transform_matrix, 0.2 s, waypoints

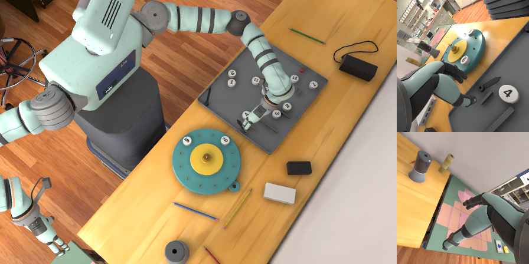R 361 -481 263, 1 0 -100, 94 -34 1, 81, tips 13 -10 103, 18 89 104, 3 90 105. L 572 225 74, 0 0 -100, 15 99 0, 41, tips 13 -13 105, 20 -66 105, 5 -66 105. Base. Camera 718 -310 1198, -23 31 -92, 79 61 1
right matrix: 0.337 0.941 0.007 0.361 0.941 -0.337 0.004 -0.481 0.006 0.006 -1.000 0.263; gripper: 0.081; thumb: 0.013 -0.010 0.103; index: 0.018 0.089 0.104; middle: 0.003 0.090 0.105
left matrix: -0.988 0.153 -0.004 0.572 0.153 0.988 0.004 0.225 0.004 0.003 -1.000 0.074; gripper: 0.041; thumb: 0.013 -0.013 0.105; index: 0.020 -0.066 0.105; middle: 0.005 -0.066 0.105
base: 0.000 0.000 0.000

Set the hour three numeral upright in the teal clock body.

right matrix: 0.337 0.941 0.006 0.361 0.941 -0.337 0.003 -0.481 0.005 0.005 -1.000 0.262
left matrix: -0.974 -0.228 -0.006 0.588 -0.228 0.974 0.002 0.265 0.005 0.004 -1.000 0.073; middle: 0.005 -0.067 0.105
